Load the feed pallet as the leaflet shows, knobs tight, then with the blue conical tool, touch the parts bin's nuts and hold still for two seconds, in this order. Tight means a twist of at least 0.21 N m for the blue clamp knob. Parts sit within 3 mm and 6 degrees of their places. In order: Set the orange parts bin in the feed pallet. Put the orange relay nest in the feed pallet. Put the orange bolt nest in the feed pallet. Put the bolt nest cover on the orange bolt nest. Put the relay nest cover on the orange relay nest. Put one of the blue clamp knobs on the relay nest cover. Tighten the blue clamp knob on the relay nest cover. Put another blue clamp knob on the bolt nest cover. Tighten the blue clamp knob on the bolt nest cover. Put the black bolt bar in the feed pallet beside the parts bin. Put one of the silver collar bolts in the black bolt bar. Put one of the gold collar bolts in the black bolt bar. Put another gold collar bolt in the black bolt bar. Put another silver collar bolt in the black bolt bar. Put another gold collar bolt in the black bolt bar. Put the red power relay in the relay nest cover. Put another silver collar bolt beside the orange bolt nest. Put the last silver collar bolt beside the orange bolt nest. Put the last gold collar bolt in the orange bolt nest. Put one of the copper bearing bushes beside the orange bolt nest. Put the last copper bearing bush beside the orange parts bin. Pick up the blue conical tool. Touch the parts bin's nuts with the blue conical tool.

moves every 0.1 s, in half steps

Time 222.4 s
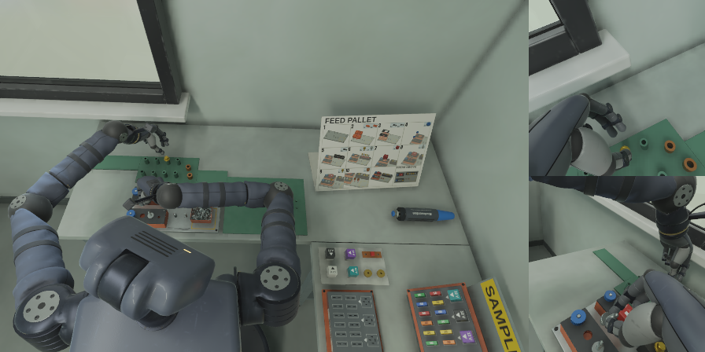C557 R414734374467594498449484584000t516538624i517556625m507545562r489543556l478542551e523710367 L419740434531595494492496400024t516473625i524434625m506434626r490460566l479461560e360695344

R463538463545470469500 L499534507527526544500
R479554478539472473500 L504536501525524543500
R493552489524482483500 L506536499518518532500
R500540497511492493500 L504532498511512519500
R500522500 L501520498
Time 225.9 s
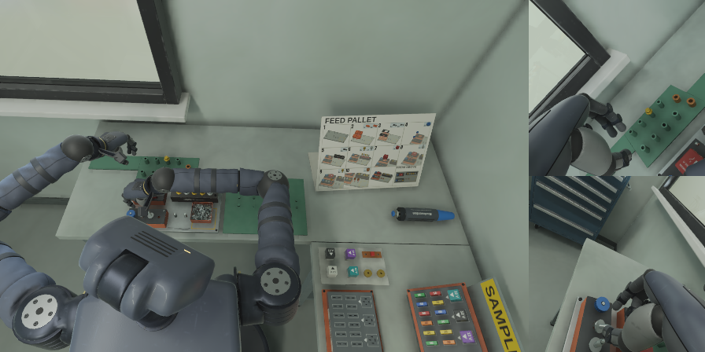C557 R410741372488599494403489522013t515527625i515566625m506544575r490540566l478539559e519700370 L400715404502600509474509404024t516473625i524434625m506434626r490460566l479461560e337681322

R507496508497448513500 L478464460
R508500509497450513500 L487476474
R508500509499450514500 L493488489
R507502508502448514500
R507502508502448514500
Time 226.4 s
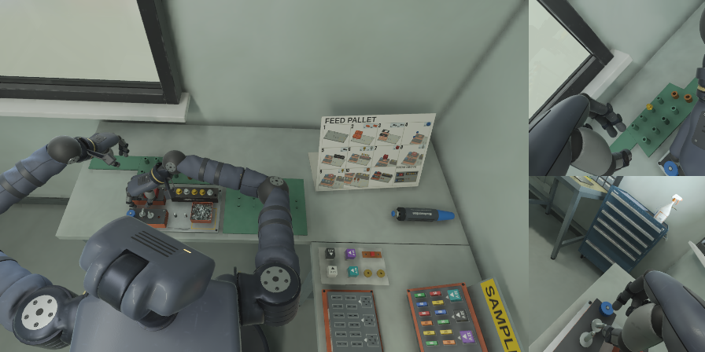C557 R412741374480597486406477474013t515527625i515566625m506544575r490540566l478539559e520705369 L398711400502600508474509404024t516473625i524434625m506434626r490460566l479461560e333679316

R508504506500448516500
R506504505502450517500
R505506504505450517500
R503508502506450518500
R502508501503460515500
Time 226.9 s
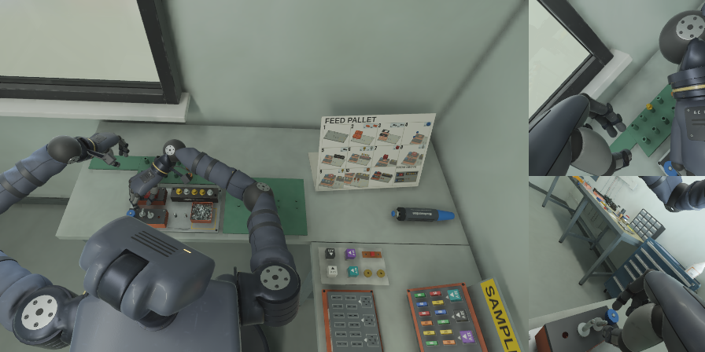C557 R413742375473594477433465435013t515527625i515566625m506544575r490540566l478539559e509711366 L398711400502600508474508404024t516473625i524434625m506434626r490460566l479461560e333679317

R502504501502480507500
R500500500502494501500
hold
hold
R499512504494500501500t500504499i500499500
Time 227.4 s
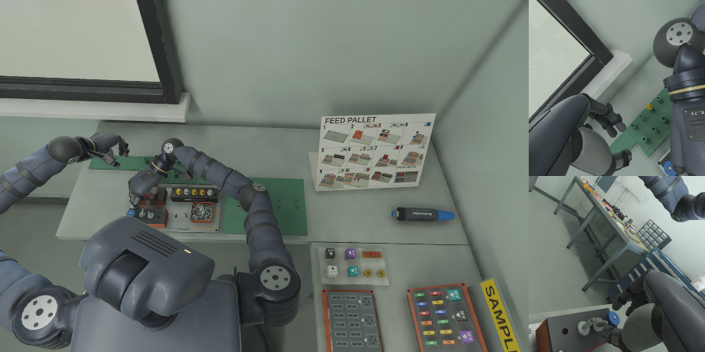C557 R413743375473593476437464431013t515527625i515566625m506544575r490540566l478539559e506710366 L398711400502600508474508404024t516473625i524434625m506434626r490460566l479461560e333679317

R496524505488498503500t501508498i501494499m500500498r500501499l501500499
R496526499490498503500t500503500i500499500m500500499r500501500l501500500
R495522493497498500500t500498500r500500501e492504497
R495518493m500500501l500500501
R497512495t500503500i500497500
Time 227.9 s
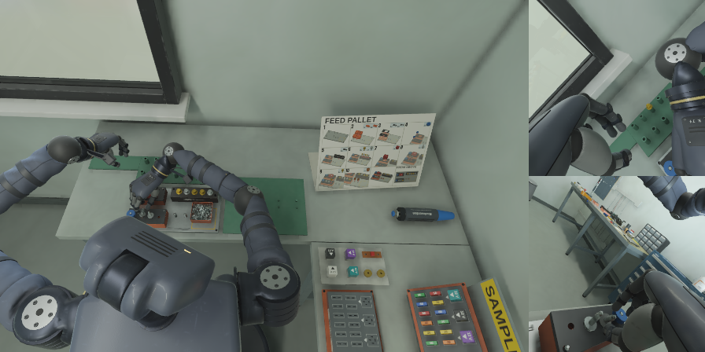C557 R412749374472591470439459432010t515530624i516565625m506543574r490540566l479539560e502713364 L398711400502600508474508404024t516473625i524434625m506434626r490460566l479461560e333679317

R498508496t500504500
Ri500496500
Rt500503500i500496500
Rt500503500i500496500
Rt500503500i500496500
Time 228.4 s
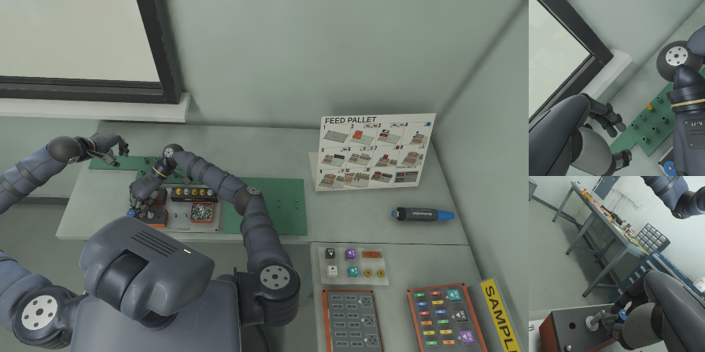C557 R411749374472591470439459432000t515535624i516558625m506543574r490540566l479539560e502713364 L398711400502600508474508404024t516473625i524434625m506434626r490460566l479461560e333679317

Rt500503500i501496500
Rt500503500i501495500
Rt499500500i500499500
Rt500504499i500495498m500500499r500500499l500500499
Rt501507498i501492497m500500497r500500497l500500497
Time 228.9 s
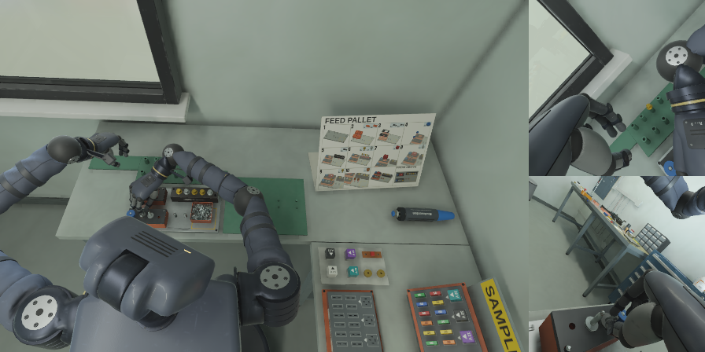C557 R411749374472591470439459432000t515536624i516555625m506544574r490540566l479539559e502713364 L398711400502600508474508404024t516473625i524434625m506434626r490460566l479461560e333679317

R500502500t501508497i501493497l501500497
Rt501509497i501492497m500500497r500500497e500494503
Rm500500497r500500497l501500497
Rm500500497
Rm500500497r500500497l500500498
Ri501491497m500500497r499500497l500500498
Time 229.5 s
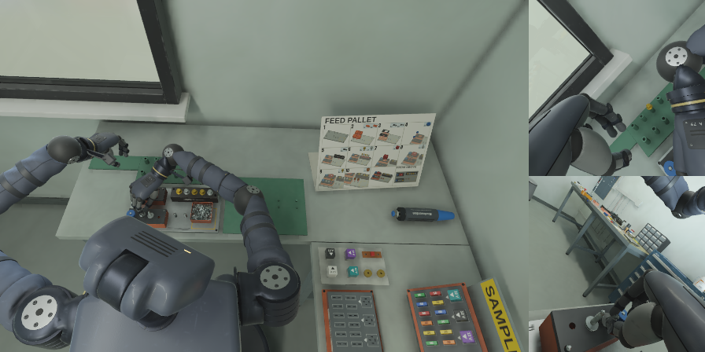C557 R411750374472591470439459432000t515538624i516555625m506544568r491540560l479539554e502712364 L398711400502600508474508404024t516473625i524434625m506434626r490460566l479461560e333679317

Rt501509497m500500497l500500498
Rm500500497r500501498l500501498
Rm500500497
R498498499507500495500i502490497m500501498r500501499l500501499
R498496496513500490500t502510497m500501498r499501499l500501499
R495496493518500486500i502490496
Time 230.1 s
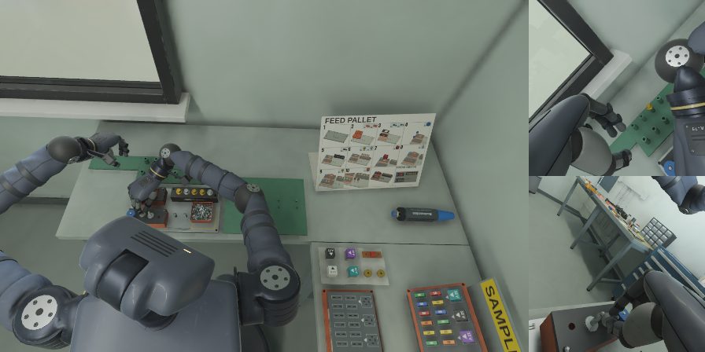C557 R411749373477594476437467430000t515538624i517555626m506545563r490541557l478541552e502711365 L398711400502600508474508404024t516473625i524434625m506434626r490460566l479461560e333679317

R493496492520500485500r500501499l500501499
R495496491521500483500i501490496r500502499
R495496491524500483500e496464512
R493498492522500485500e493458512
R493500492520500485500e491452511
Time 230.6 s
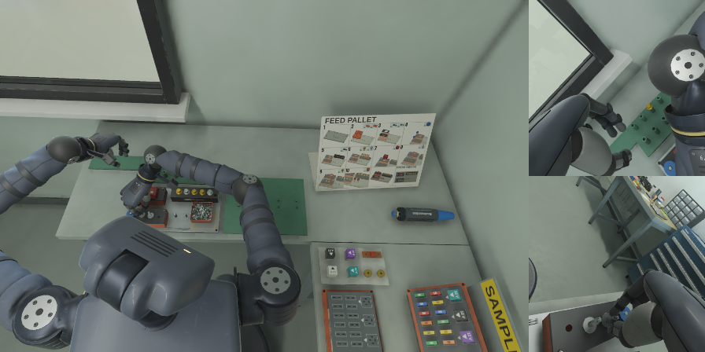C557 R410749372492600496434492426000t516538624i516555625m507545563r490543556l478542551e501702368 L398711400502600508474508404024t516473625i524434625m506434626r490460566l479461560e333679317

R497500495513500490500
hold
hold
hold
R500502500503500500500
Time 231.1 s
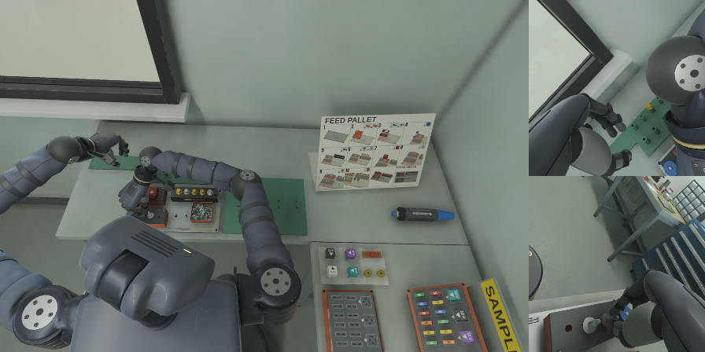C557 R410749372495600500434497425000t516538624i516555625m507545563r490543556l478542551e500698369 L398711400502600508474508404024t516473625i524434625m506434626r490460566l479461560e333679317

R498502496505500497500
R498502496507500495500
R498502499
R498502499501500498500
R501502498
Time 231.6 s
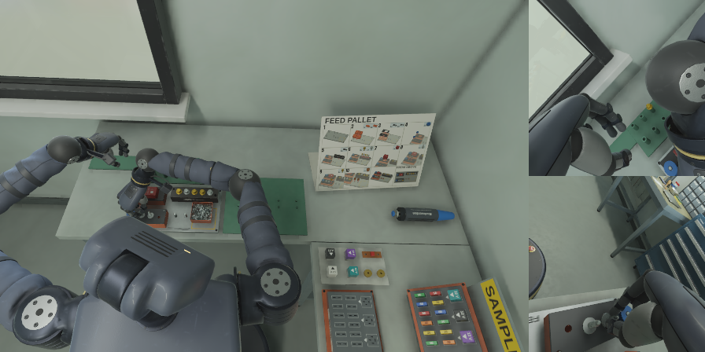C557 R409750371498600504434502425000t516538624i516555625m507545563r490543556l478542551e499697369 L398711400502600508474508404024t516473625i524434625m506434626r490460566l479461560e333679317

hold
R500500500
hold
hold
Rt501508498i501493498
Rt500503499i500497499
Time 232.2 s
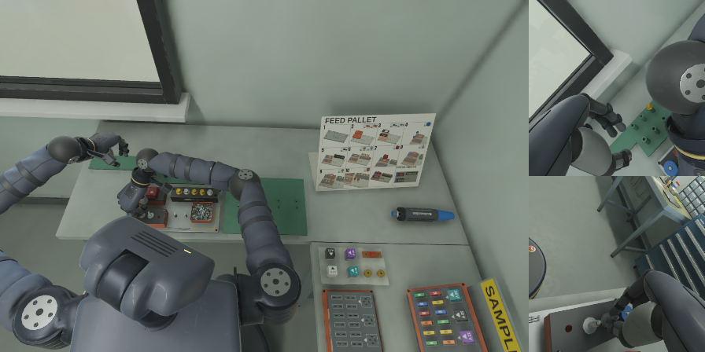C557 R409750371498600504434502425000t516538624i516555625m507545563r490543556l478542551e499697369 L398711400502600508474508404024t516473625i524434625m506434626r490460566l479461560e333679317

Rt500499500i500501500
Rt500498500i500502500
Rt500497500i499503500
Rt500496500i499504500
Rt500495500i499506500m500499505r500498503l500498504
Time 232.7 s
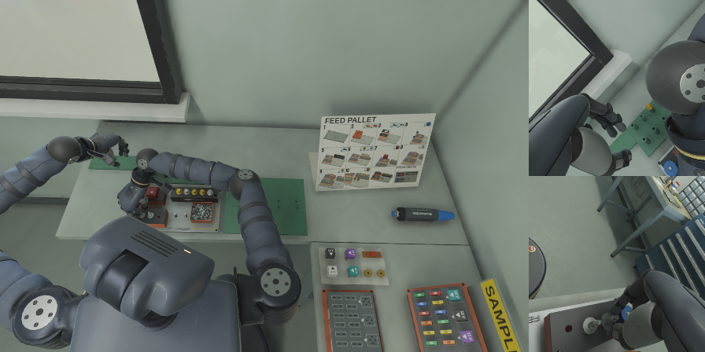C557 R409750371498600504434502425003t515534624i516558625m507545562r490543556l478542551e499697369 L398711400502600508474508404024t516473625i524434625m506434626r490460566l479461560e333679317

Rm500499504r500498506l500499503
Rm500499507r500500505l501498506
Rr500500503l501499504
Ri500501500m500501504r500500502l500500503
Rm500500502r500500502l500500502
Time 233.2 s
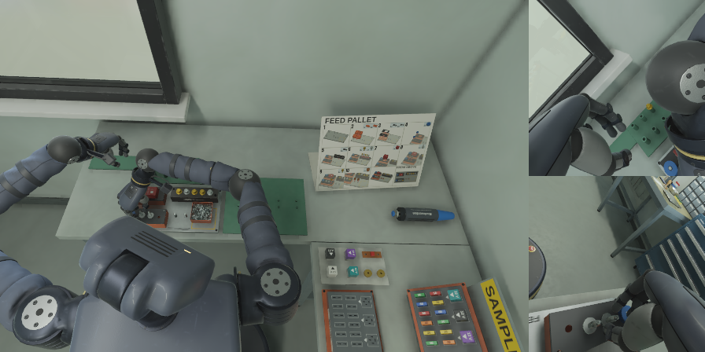C557 R409750371498600504434502425008t515530624i515564625m507544571r490541562l478539557e499697369 L398711400502600508474508404024t516473625i524434625m506434626r490460566l479461560e333679317

R501496498m500500502r500500502
R503472500m499500502r500500502
R509450505m499500502l501500501
R539452518m500500502r500499501
R571464533r500499501e564480515 L505504504
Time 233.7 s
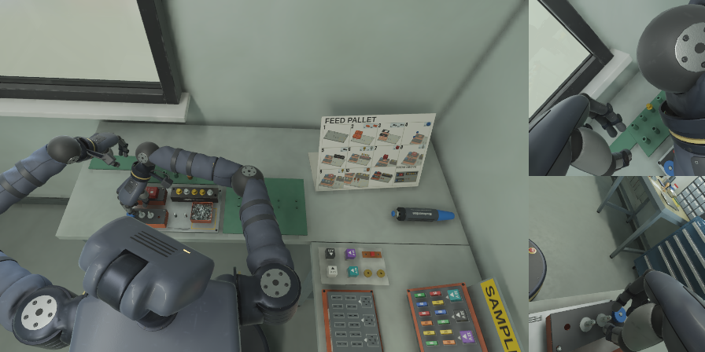C557 R413742373498600504434502425009t515530624i515564625m506543574r490541565l479539559e503694370 L398711399502600508474508404024t516473625i524434625m506434626r490460566l479461560e333679317

R592478542e579484513 L516522525
R598486547 L528544548
R600490548 L536558564
R598490547 L540564569
R597490545e569490496 L541566571
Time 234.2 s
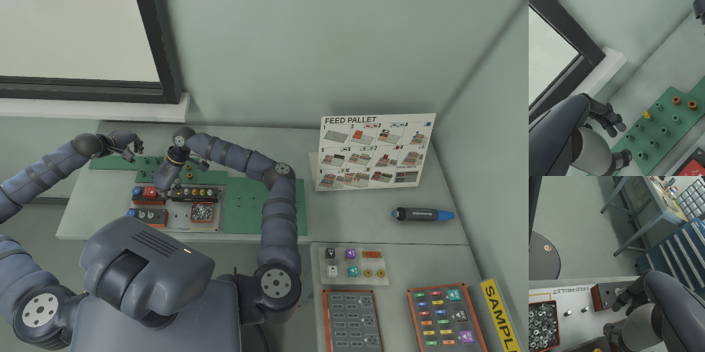C557 R440737385498600504433502425009t515530624i515564625m506544574r490540566l479539559e525692372 L405723413502600507474508404024t516473625i524434625m506434626r490460566l479461560e341684328

R598488544e566486494 L541566571
R599488545e564490490 L540566569
R598488547e558492487 L538564568
R598488547e550492488 L534560560
R598488544e550490486 L527556547
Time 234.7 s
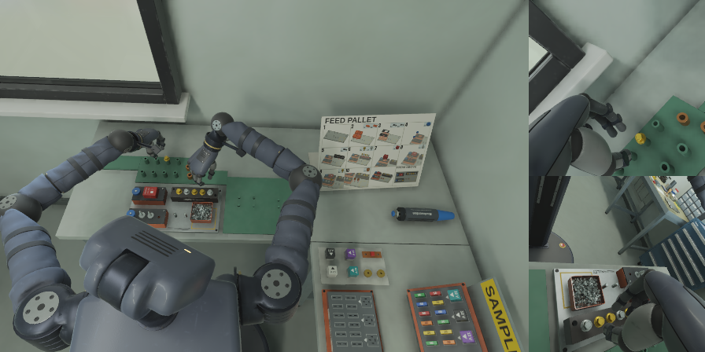C557 R467734398498600504434501425009t515530624i515564625m506544574r490540566l479539559e543689369 L416741431502600507474507404024t516473625i524434625m506434626r490460566l479461560e357692342

R596490543 L516550528
R593488543 L507540513
R583490540 L502522504
R571492533 L499506502
R557494527
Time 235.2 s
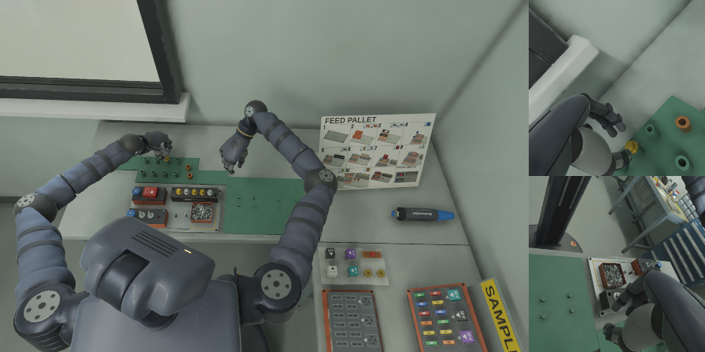C557 R491731408498600504434501425009t515530624i515564625m506544574r490540566l479539559e552688365 L419750435502600508474508404024t516473625i524434625m506434626r490460566l479461560e362697345

R542494521e508488496
R523496510
hold
hold
R500500500 L500500500
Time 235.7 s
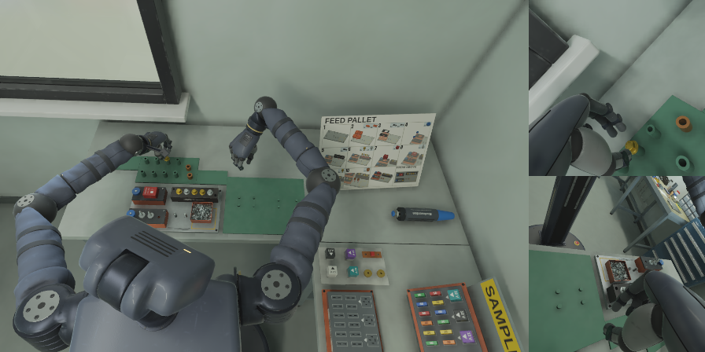C557 R497731411498600504434501425009t515530624i515564625m506544574r490540566l479539559e553686365 L419750435502600508474508404024t516473625i524434625m506434626r490460566l479461560e362697345

L500502500
L500510500
L500518500
L500524500
L500524500t499495500i499504500m500505500
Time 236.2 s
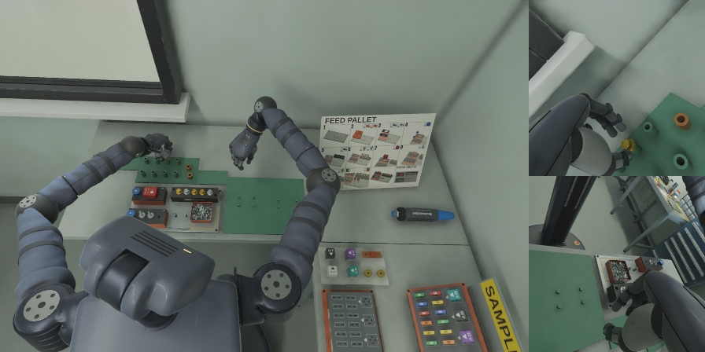C557 R497731411498600504434502425009t515530624i515564625m506544574r490540566l479539559e553686365 L419753435502600508474508404024t516473625i524434625m506434626r490460566l479461560e362699344

L500518500t499494500i499505500
L500510500t500494500i500505500m500506500e500498500
L500506500t500494500i500505500m500506500
Lt500499500i500505500m500506500
Li500505500m500506500
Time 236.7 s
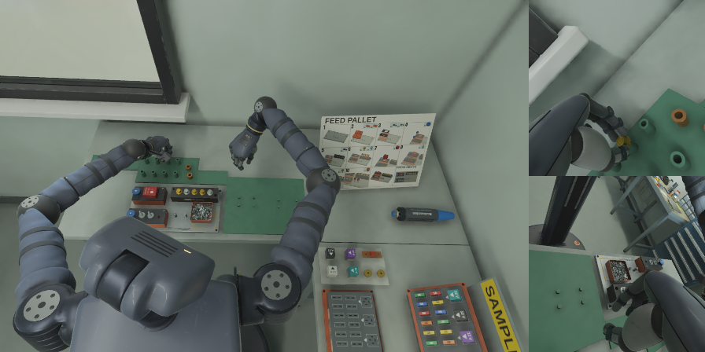C557 R497731411498600504434502425009t515530624i515564625m506544574r490540566l479539559e553686365 L418756435502600508474508404010t515467625i524442626m506441626r490460566l479461560e363699344

Lt500500499i500506500m500501499
Lt500493498i500501499m500503498
Lt501487497i499501499m500504498r500500498l500500498
Lt501485496i499502498m500505498r500500497
Li499505498m500507497r500500497l501500497
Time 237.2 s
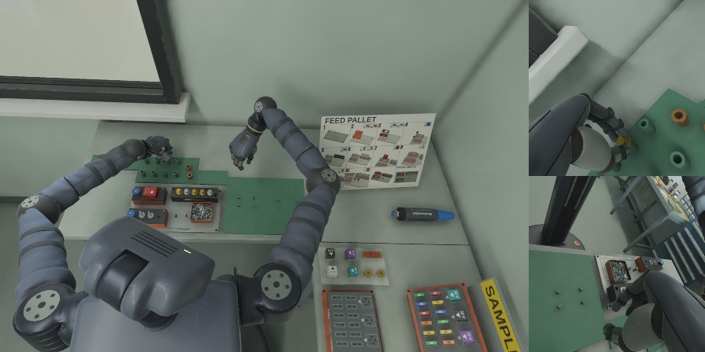C557 R497731411498600504434502425009t515530624i515564625m506544574r490540566l479539559e553686365 L418756435502600508474508404008t515465625i524443626m506441626r490460564l479461558e363699345

L500498500m499508496r500500497
L500480500m499509496r500500497l501499497
L501454498t501489497i499504499m500508497r500500497
L502428494500504500500t501491498i499503499m500507497r500500497l500500498
L502416484500510500500r500499497l500500498
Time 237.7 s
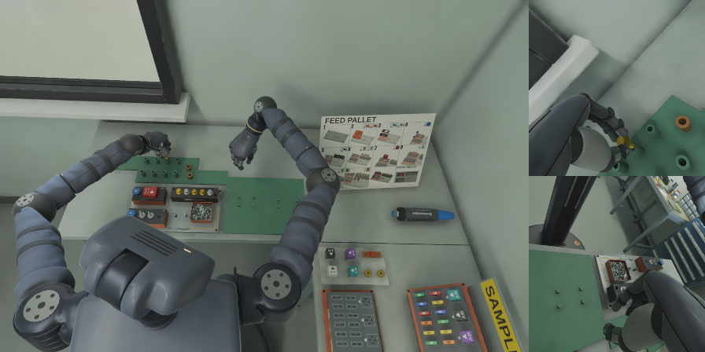C557 R497731411498600504434502425009t515530624i515564625m506544574r490540566l479539559e553686365 L419747435502600508473508404007t515465625i524443625m506441627r490460560l479460554e361695344

L502428456500516500500e462464480
L505450425500520500500t501490497i499504499r500499498l500499498e447474464
L506476405500520500500e443490453
L508490397498522499500t501489496i499505498m500508496r500499499l500499499e446494450
L507500394498522499500t501488496m500509496l500499499
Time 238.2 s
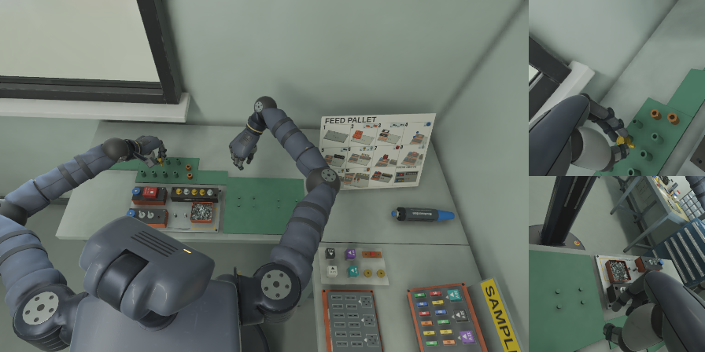C557 R497731411498600504434502425009t515530624i515564625m506544574r490540566l479539559e553686365 L420735414504600508456509411007t515465625i524443626m506441627r490459557l479459552e348690335

L509502395498520499500r499499499
L510502393497520500500r499499499
L509502395497522500500
L508502397498522499500m499509495r500499499e467496448
L508506399498520499500e470492451
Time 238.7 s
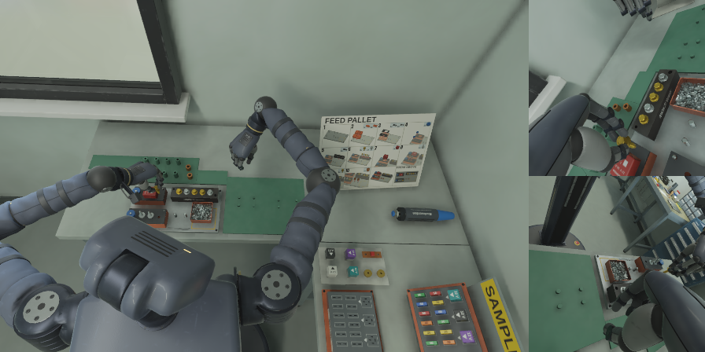C557 R497731411498600504434502425009t515530624i515564625m506544574r490540566l479539559e553686365 L422735386505600507439509421007t515465625i524444625m507441627r490458556l478458551e336690320

L508518415498518499500
L508532435500516500500
L505542461499512502500t501490497i499504499m500508496
L501540483497508500500t501491497i499503499
L499524494
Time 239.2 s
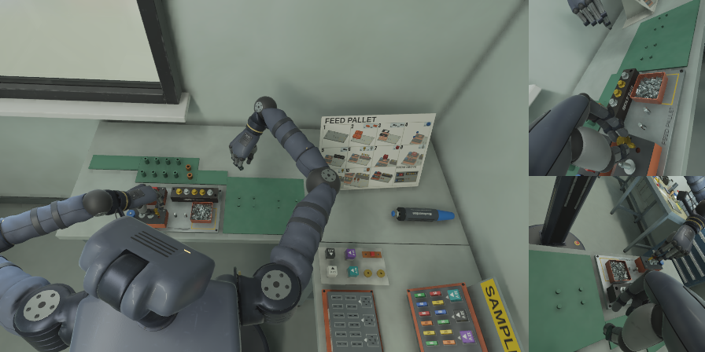C557 R497731411498600504434502425009t515530624i515564625m506544574r490540566l479539559e553686365 L423743370506600506430508429007t515465625i524444625m507441626r490457556l478458551e333692313

hold
hold
hold
L500500497510500503500
L499502494519500505500
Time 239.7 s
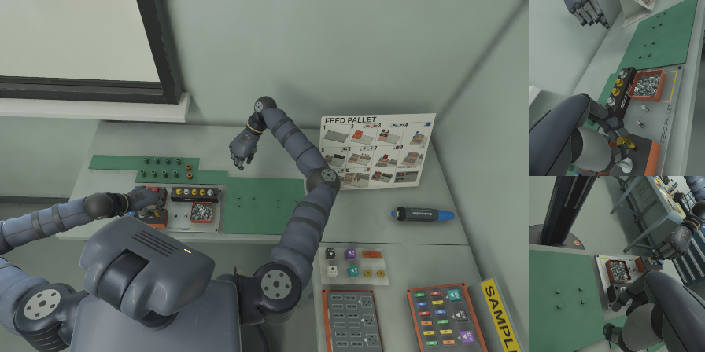C557 R497731411498600504434502425009t515530624i515564625m506544574r490540566l479539559e553686365 L423745370504599511429511430008t515465625i524444625m507441626r490457556l478458551e332693312

L499502494515500504500
L500502497
L500506500
L500510500
L500510500
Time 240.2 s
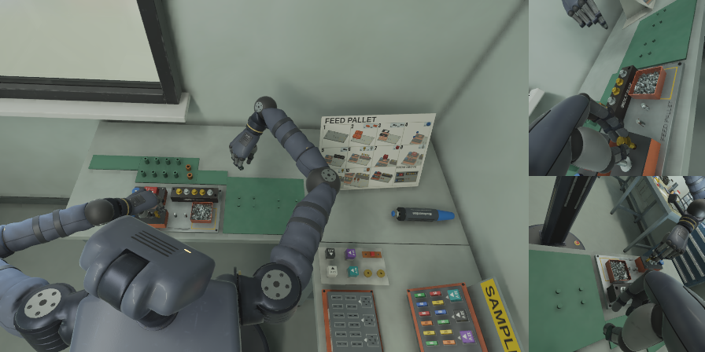C557 R497731411498600504434502425009t515530624i515564625m506544574r490540566l479539559e553686365 L423746370503599515429513431008t515465625i524444625m507441626r490457556l478458551e332694311

L500510500
L500512500
L500516500
hold
hold
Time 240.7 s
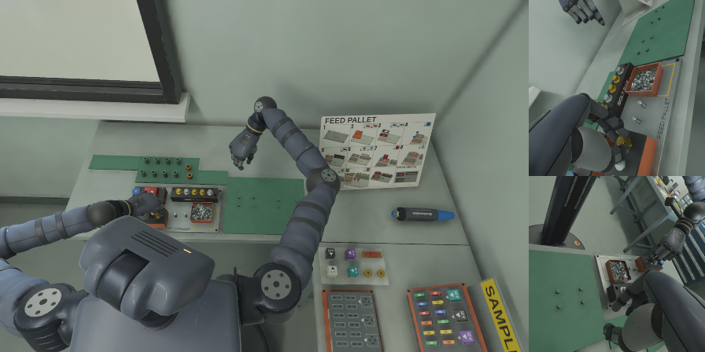C557 R497731411498600504434502425009t515530624i515564625m506544574r490540566l479539559e553686365 L423749370503599515429513431008t515465625i524444625m507441626r490457556l478458551e332696310

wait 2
L500500500
R518500496503508500500t500491500i500508500 L500504500
R550498488507524498500t500482500i500517500 L500514500
R579496481510538497500t500478500i500521500 L501516498
R594496477510544497500e600492431 L502512497
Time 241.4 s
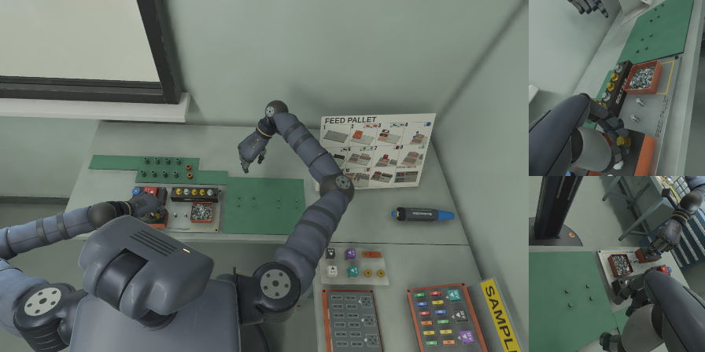C557 R507730409501600508422506438033t515514624i515580626m506544574r490540566l479539559e565686358 L423752370503599515429513431008t515465625i524443625m507441626r490457556l478458551e333697310

R599496478510546497500e596490420 L501506498t500496499i500501499m500504498
R599496478511548496500e588490414 Lt501500500i500501500m500501500
R599498478511548496500 Lt500501500i500498500m500498500
R599496478512548497500 Lt500503500i500497500m500497500
R599496478512548497500 L500484503t500504500i500496500m500496500
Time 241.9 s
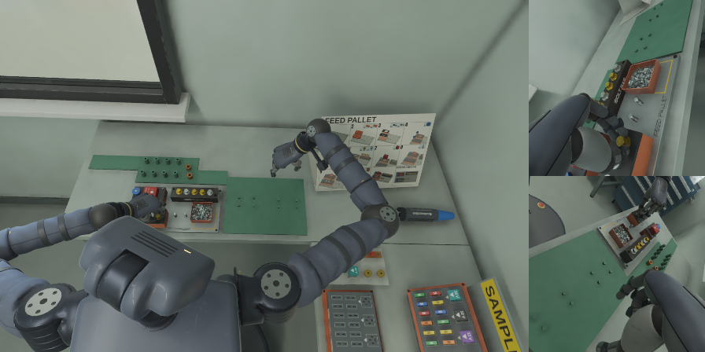C557 R535729403510598517403514480044t515506624i515587625m506544574r490540566l479539559e588684334 L423752370503599515429513431011t515467625i524442625m507439626r490457556l478458551e333697310

R599496478511548496500 L502458507t500505500i500495500m500495500r500501502l500501501
R597496480511548496500 L509448527497500500500t500507500i500493500m500493499r500502504l500501504
R597498480511548496500 L523458559494500501500t500507500i500491500m500493499r500501503l500501503e524476560
R599498481511546496500 L533474587492500501500r500501506l501501505
R600498482511546496500 L540490601492500501500l501501504
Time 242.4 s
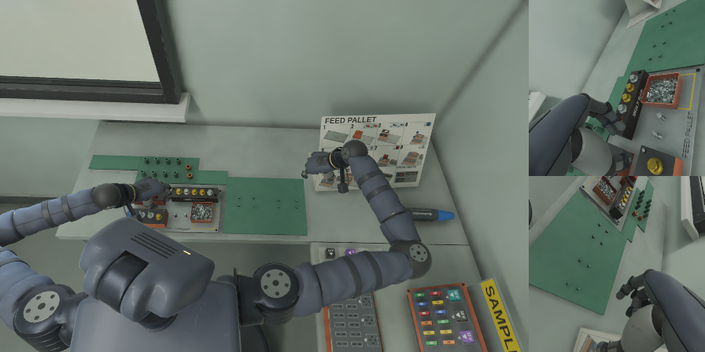C557 R563728397523595520405517527044t515506624i515587625m506544574r490540566l479539559e598680310 L428742381503599511429510430030t515476625i524431625m507430625r490459560l478460555e338692322

R599498481511548496500 L542496605493500502500r500501504l501501504
R597496480511548496500 L539498602493500502500r500500502l500500502
R597496480512548497500 L538502601494500501500r500500502l500500502
R597498480512548497500 L538508601494500501500
R597498480512548494500e497494449 L533522590496498502500e573506553
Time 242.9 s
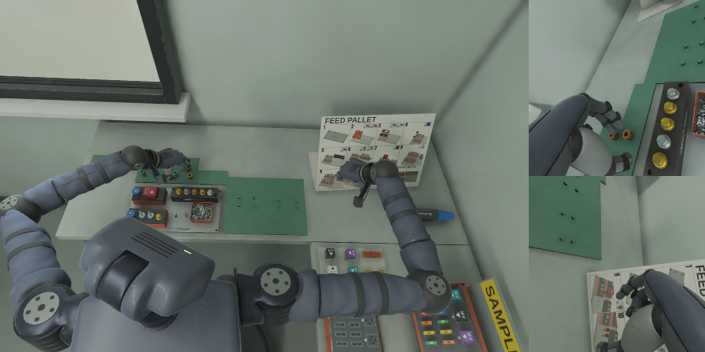C557 R590728392534592517428514568044t515506624i515587625m506544574r490540566l479539559e600676291 L439742409501600503429503430032t515477625i524430625m507430625r490460566l479461559e357693343

R599496481512548494500 L525544565496498502500e560512537
R599496481511546496500 L514556537497500500500
R597496480511546496500 L503556515497500500500
R596496481512548494500 L498542503
R596496481512548494500
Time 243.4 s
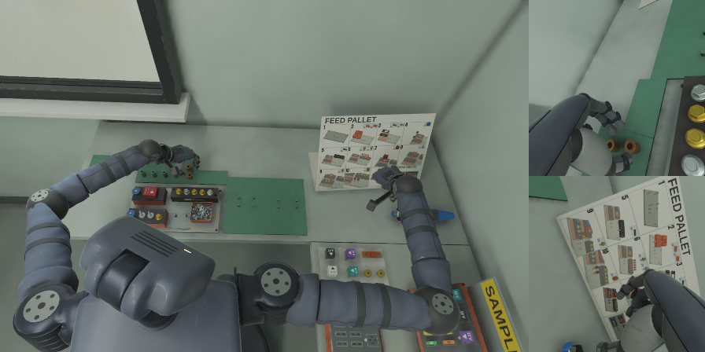C557 R618727386544589509467507594044t515506624i515587625m506544574r490540566l479539559e600674282 L443755419501600500429500430032t515477625i524430625m507429625r490460566l479461560e368698348

R586496484511542496500 L498504499
R575498485508536496500e500502497
R560504489507530498500e500506500
R542512492505520497500e502508504
R524514496502512497500e500502503
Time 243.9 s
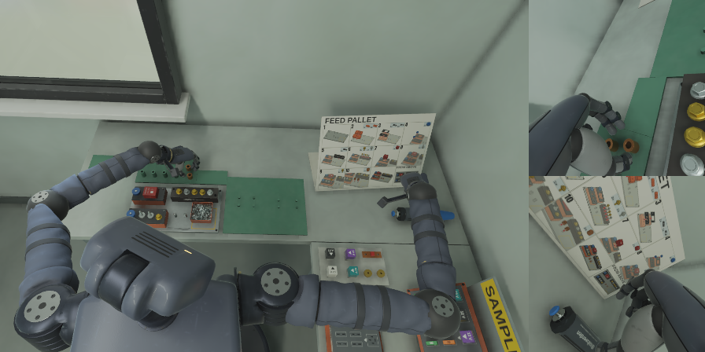C557 R638728382548588501498500600044t515506624i515587625m506544574r490540566l479539559e600674281 L443755419500600500429500429032t515477625i524430625m507429625r490460566l479461560e368698348

hold
hold
hold
R500498500
L500506500
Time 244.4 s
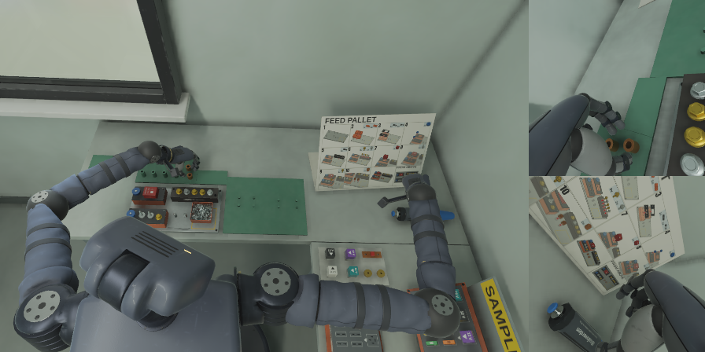C557 R639729382548588500500500600044t515506624i515587625m506544574r490540566l479539559e600674281 L443755419500600500429500429032t515477625i524430625m507429625r490460566l479461560e368698348

R500500500 L500516500
L498524499
L497526500
L500522500t500494500i500504500m499505500
L500516500
